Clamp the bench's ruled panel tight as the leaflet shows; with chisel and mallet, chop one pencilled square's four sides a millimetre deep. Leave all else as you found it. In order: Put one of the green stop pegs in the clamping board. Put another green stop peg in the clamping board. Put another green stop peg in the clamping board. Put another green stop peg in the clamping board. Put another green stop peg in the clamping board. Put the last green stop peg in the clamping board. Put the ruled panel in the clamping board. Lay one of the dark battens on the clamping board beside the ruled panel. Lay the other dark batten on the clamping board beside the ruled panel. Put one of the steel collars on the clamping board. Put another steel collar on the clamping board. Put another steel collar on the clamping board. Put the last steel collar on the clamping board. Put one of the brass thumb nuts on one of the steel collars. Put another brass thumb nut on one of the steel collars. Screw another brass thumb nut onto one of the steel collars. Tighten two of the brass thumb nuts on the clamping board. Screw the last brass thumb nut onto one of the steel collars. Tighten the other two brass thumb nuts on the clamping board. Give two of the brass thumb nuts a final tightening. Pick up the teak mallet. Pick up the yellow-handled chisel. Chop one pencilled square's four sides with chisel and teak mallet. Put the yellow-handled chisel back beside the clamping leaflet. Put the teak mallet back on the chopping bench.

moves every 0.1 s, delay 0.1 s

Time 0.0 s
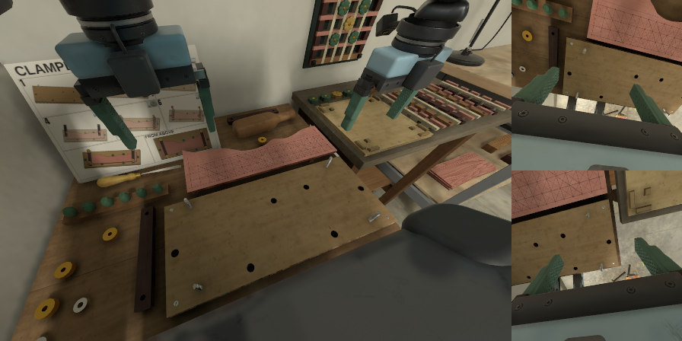C551 R561557328500600500595500533110e622498280 L468548305500600501594500533110e407506260 E480551

hold
B499499499
B498495497
B495489495
B493484492
B490479489
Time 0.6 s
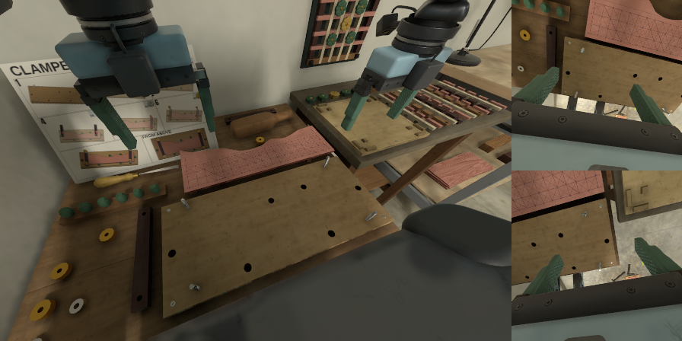C551 R562557328500600500595500532110e622498280 L469548305500600501594499533110e408506260 E480551

B488475486
B486471484
B485469483
B484466482
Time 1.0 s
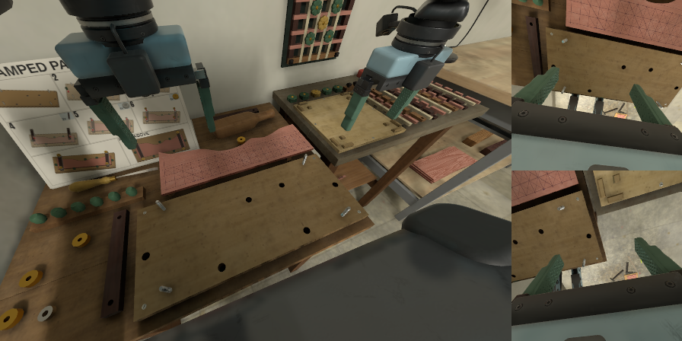C551 R561557328500600500595500532110e622498280 L468548305500600501594499533110e407506260 E480551

B483464481
B482464480
B482464480
B483464481
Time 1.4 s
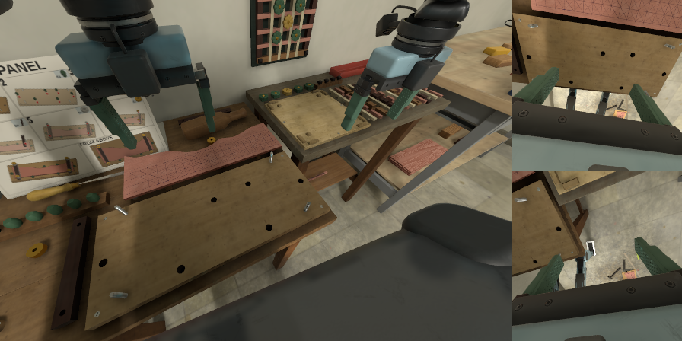C551 R561557328500600500595500533110e622498280 L468548305500600501594500533110e407506260 E480551

B484465482
B485468482
B486471484
B488474486
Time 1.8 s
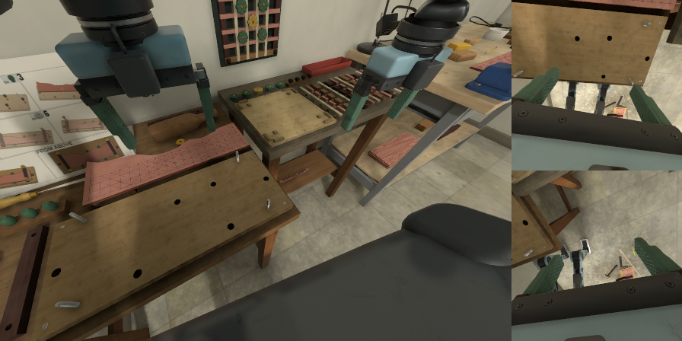C551 R561557328500600500595500533110e623498279 L468548305500600501594500533110e409506260 E480551

B490478488
B492483491
B494488494
B496493496
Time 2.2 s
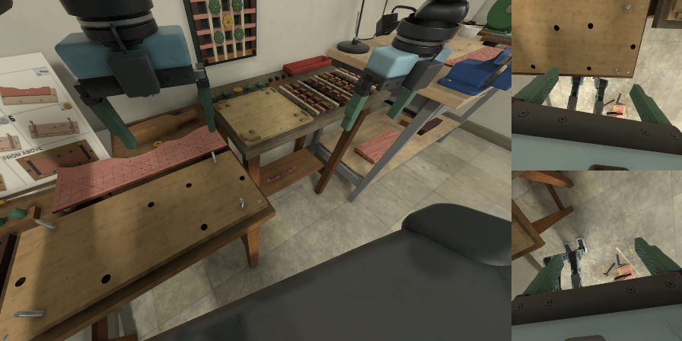C551 R561558328500600500595500533110e622498280 L468548305500600501594500533110e407506260 E480551

hold
hold
hold
hold
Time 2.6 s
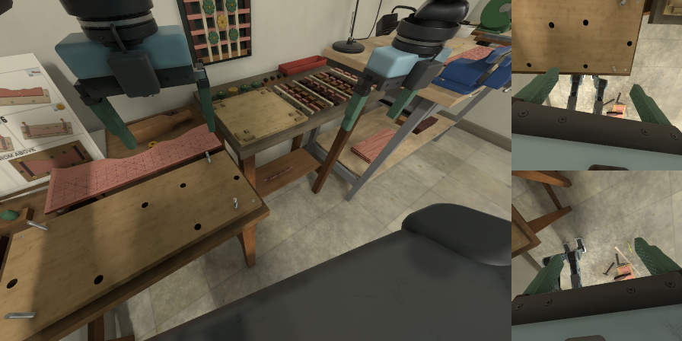C551 R561557328500600500595500533110e622498280 L468548305500600501594500533110e407506260 E480551

hold
hold
E513497
E540492
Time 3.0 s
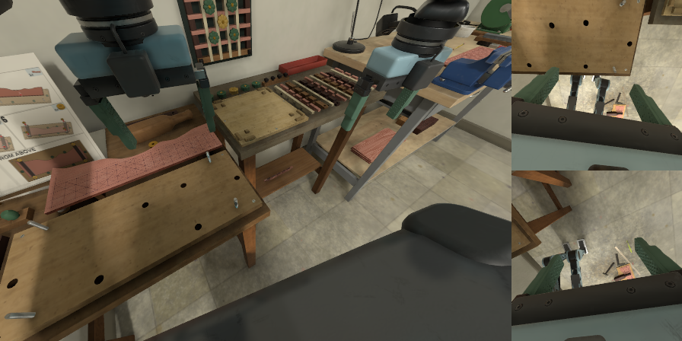C551 R561557328500600500595500532110e622498280 L468548305500600501594500533110e407506260 E481551

E575485
E606478
E625474
E628474
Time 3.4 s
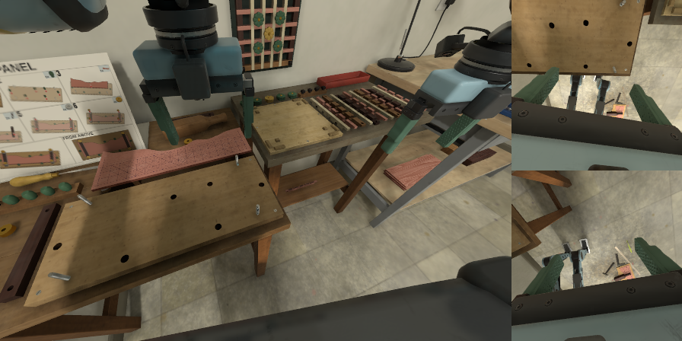C548 R583558309500600500600500508110e630499248 L488548310500600501600500509110e417507282 E495548

E615477
E587482
hold
hold
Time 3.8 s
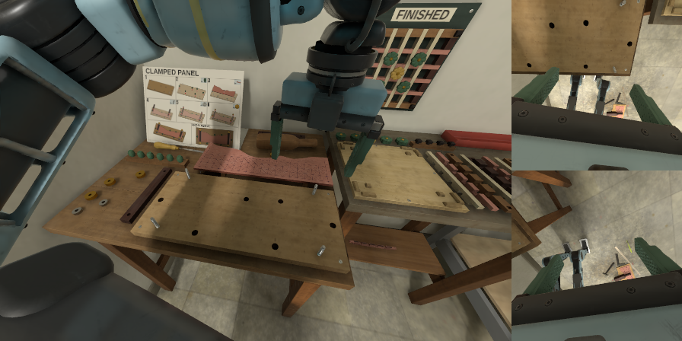C543 R611560258500600500591500458110e621501182 L527550306501600500591500459110e452509315 E524542

hold
hold
hold
hold
hold
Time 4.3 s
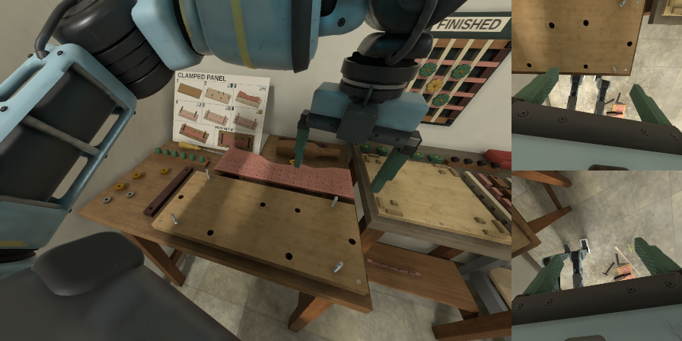C541 R612561250500600500587500451110e617501173 L533551303501600500588500452110e459510319 E529541

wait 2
R502499498
R503499497500501500500
R505499495500502499500
R506499493500503499500e498499492
R507498492501503500500e497499490
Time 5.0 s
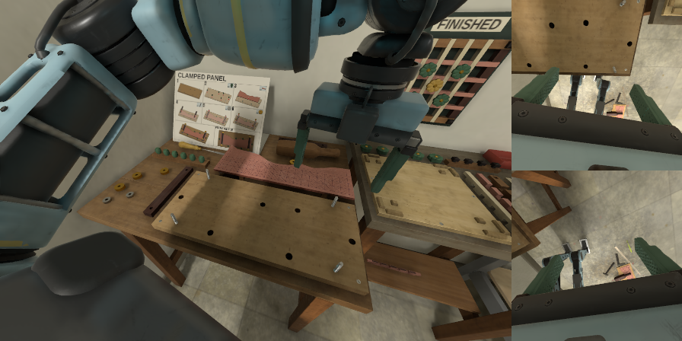C541 R614560248501600500587499450110e617502171 L533551303501600500588500452110e459510319 E529541

R508497491501503500500e497500489
R509498489501504499500e498503488
R509498488501504499500e498504486
R510498486501505500500e498504485
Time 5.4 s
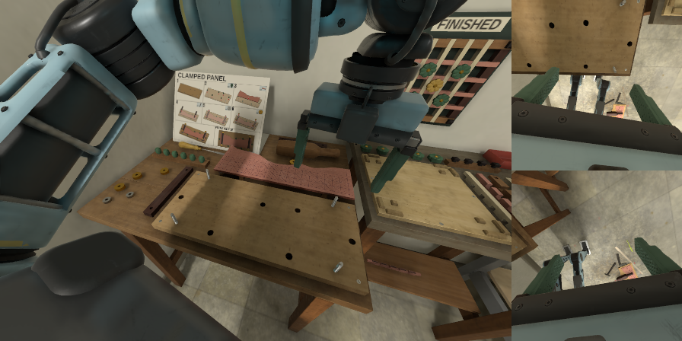C541 R618559243502600502583500445110e616503165 L533551303501600500588500452110e459510319 E529541

R511499485501505500500e498505486
R511500485501505500500e498506484
R510500484501505500500e497507483
R510500483501505500500e497508482
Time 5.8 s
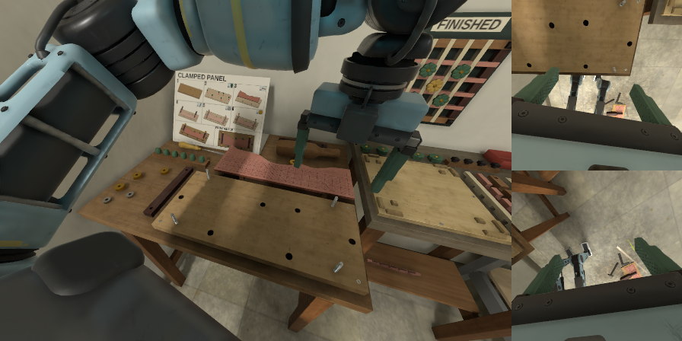C541 R622559237502600504579501439110e615506157 L533551303501600500588500452110e459510319 E529541

R509502483501505501500e498511482
R508503483501505502500e498512482
R508505483502505502500e498513483
R507506484502505502500e498514482
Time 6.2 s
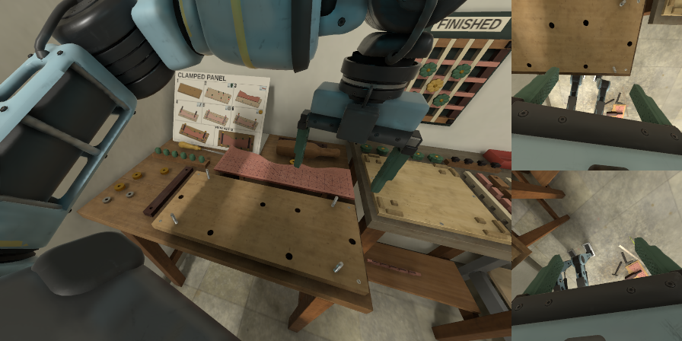C541 R625560231500600505575503434110e614509152 L533551303501600500588500452110e459510319 E529541

R505507486501504502500e500516485
R503508487501503503500e500517486
R503509488502503503500e500519487
R502510490502503503500e501520489
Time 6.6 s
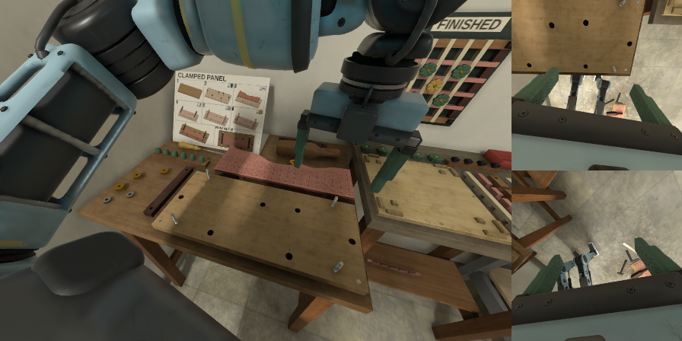C541 R628563224497600508570508430110e614517145 L533551303501600500588500452110e459510319 E529541

R500511492501502503500e503521492
R498511494501501504500e503521493
R497511497502500504500e503521495
R497512499502499503500e504521497
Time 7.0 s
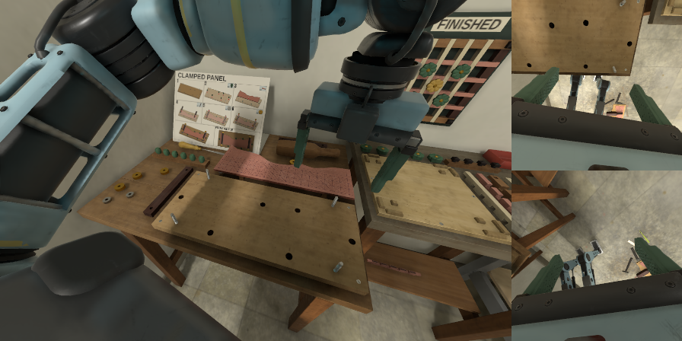C541 R628567220492599511568514428110e615525140 L533551303501600500588500452110e459510319 E529541

R496511501501499503500e505519500
R495511503500498503500e506519502
R494510504500497503500e507521504
R494508506501497502500e506518504
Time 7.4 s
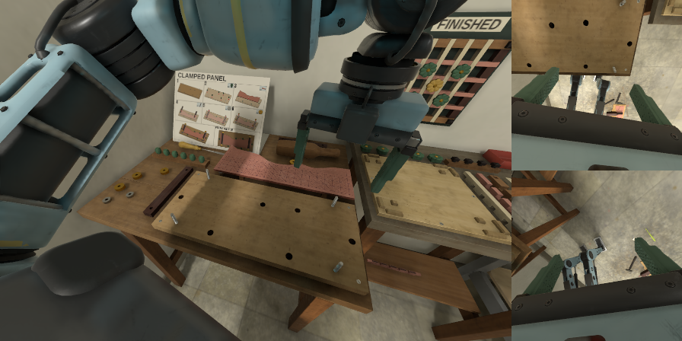C541 R626572221487598513568518429110e617534140 L533551303501600500588500452110e459510319 E529541

R493508507501496501500e506515506
R493507508500495501500e507512509
R493506508499495501500e508511511
R493505509499496500500e508510510
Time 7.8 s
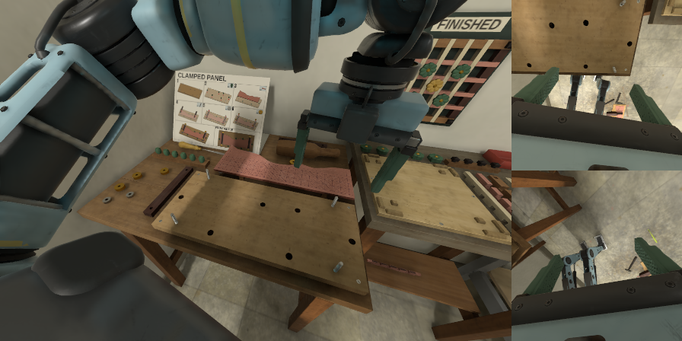C541 R623576224484598513572521434110e619541143 L533551303501600500588500452110e459510319 E529541

R493503509499495499500e507507511
R494502509499495499500e507505512
R494502509499495498500e506504511
R495501508499495498500e506502511
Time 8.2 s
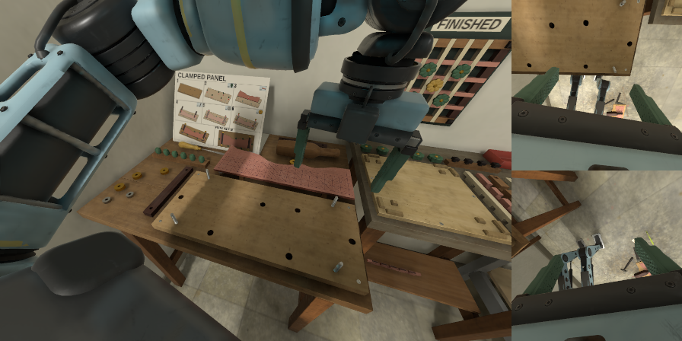C541 R620577228484598510577519439110e622544148 L533551303501600500588500452110e459510319 E529541

R496499507499496498500
R496499507499496497500
R496498507498496497500
R497498506498496497500e505499512
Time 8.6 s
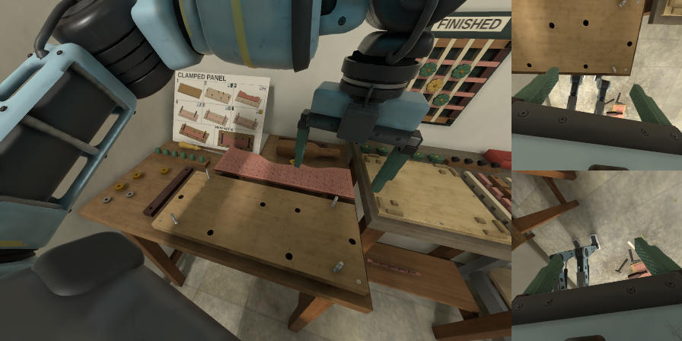C541 R618577231487599507582514444110e625545154 L533551303501600500588500452110e459509319 E529541

R498498505498496496500e503493508 Le500498499
R498498504498497496500e502492507 Le500499499
R499497504498497496500e502494507
R500495503498497495500e501493508
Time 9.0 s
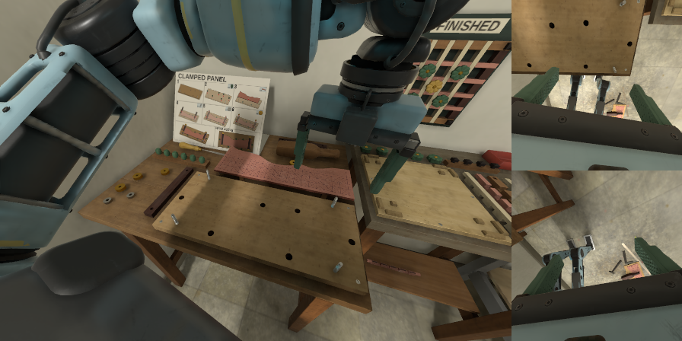C541 R617577233491599504584510447110e626544157 L533551303501600500588500452110e459510319 E529541

R500494503498497496500e501492506
R500497502499498497500
R500498502499499497500
R500498501499499498500
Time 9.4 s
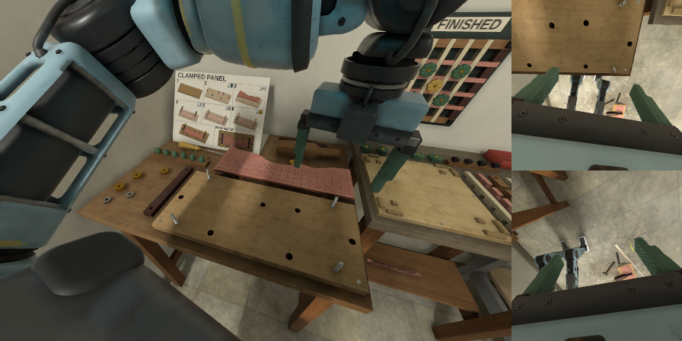C541 R617575234497600501587503451110e627541160 L533551303501600500588500452110e459509319 E529541

R500498501499499498500
R500498501
R500498500500499499500
R500499500
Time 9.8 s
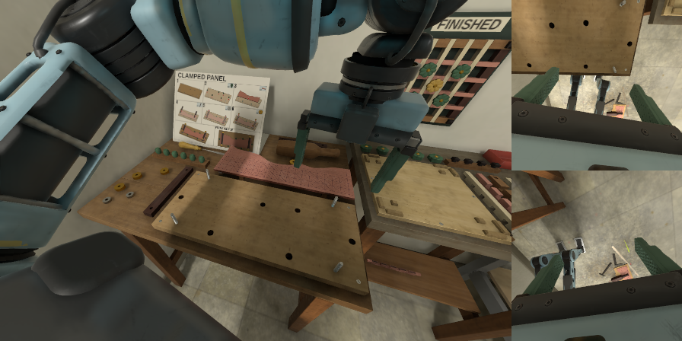C541 R617574235499600500588501452110e628540161 L533551303501600500588500452110e459509319 E529541

hold
hold
hold
L488501509500497500460
L474502519500493500460
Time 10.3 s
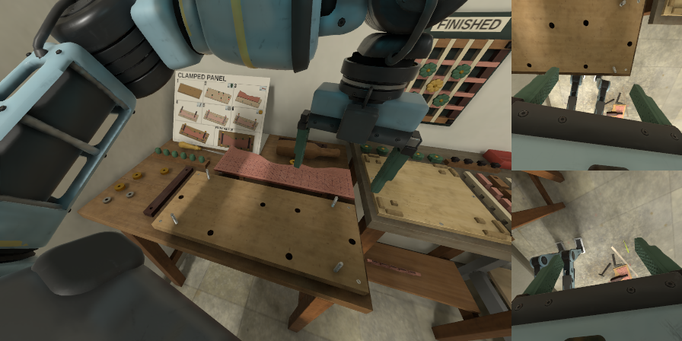C541 R617574235500600500588500452110e628540161 L533551304501600500588500452110e458509319 E529541

L463503528500490500460
L458505532500488500460
L457508533500488500460
L457509532500488501470e456509504
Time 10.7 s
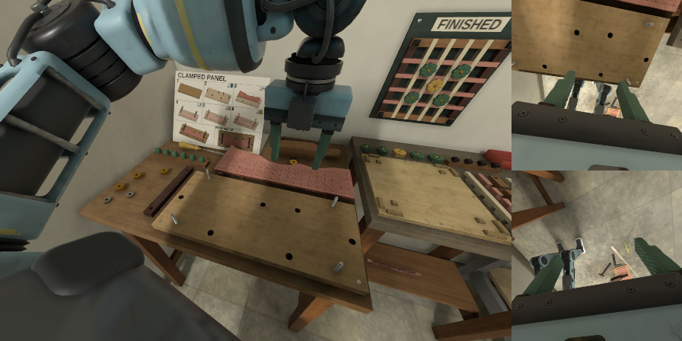C541 R617574235500600500588500452110e628540161 L517553316501600501594499466058e444512323 E529541

L457511532500488501500e457509501
Re500496500 L457512532500488500500e458511499
L458514531500488500500
L458515531500488500500
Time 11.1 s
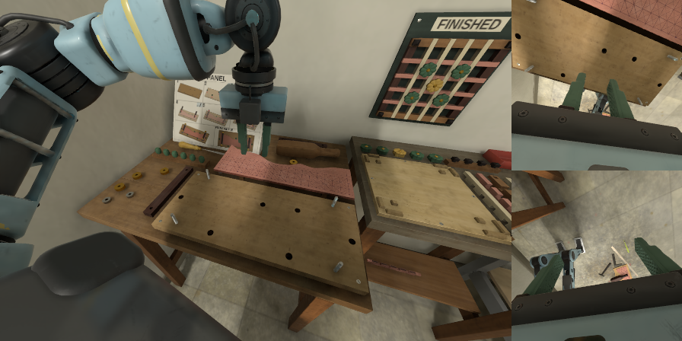C541 R617574235500600501588500452110e628539161 L496558332501600501599499486035e420519324 E529541

L458516531500488501500
L458515532500488501500
L458515532500488501500e470512492
L458516531500488500500e472511491
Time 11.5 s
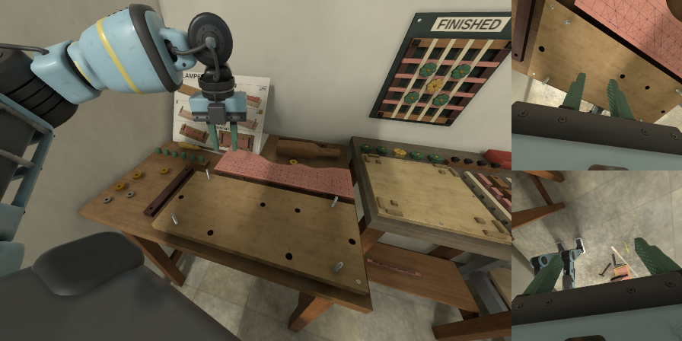C541 R617574235500600500588500452110e627539161 L478565345500600500600500504035e406526321 E529541

L459515531501488500500
L458516532501489500500
L458516532500489501500
L458516531500488501500
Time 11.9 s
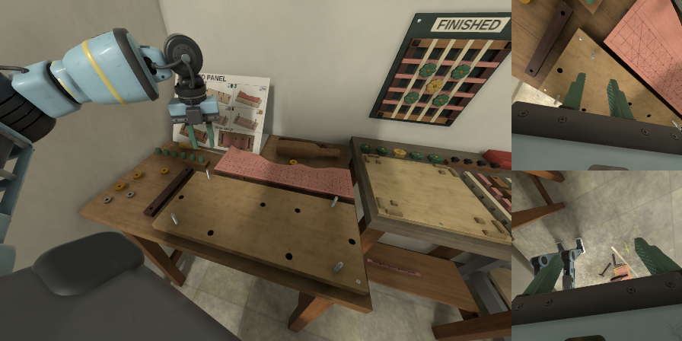C541 R617574235500600500588500452110e628540161 L460572359500600500598500522035e396532318 E529541

L458516531500488500500
L458516531500488500500e489507494
L459517531501488500500e492506496
L460518531501488500500e495507498
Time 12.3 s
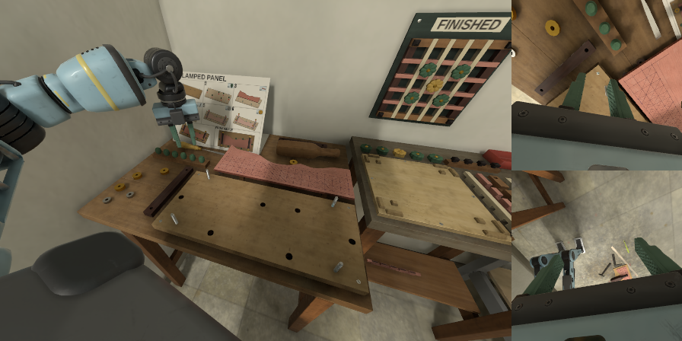C541 R617574235500600500588500452110e628539161 L444578371500600500593500537035e392535316 E529541

L460521531500488501500e500506501
L460522531500488501500e503506503
L461523530501488500500e504507504
L462524528501488500500e507507506
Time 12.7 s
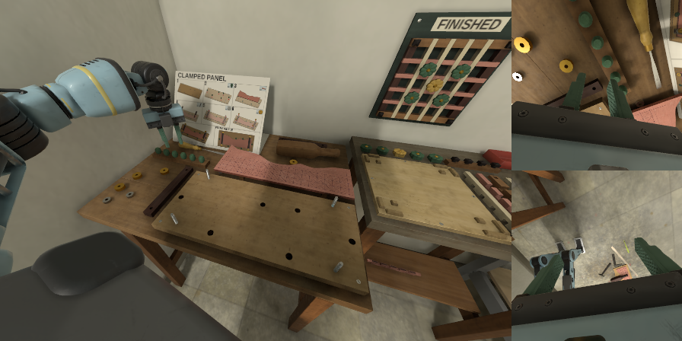C541 R617574235500600500588500452110e627539161 L424589386500600500583500555035e392538316 E529541

L468521524501490501500
L476517519501493501500
L488509510501496500500
L497503503
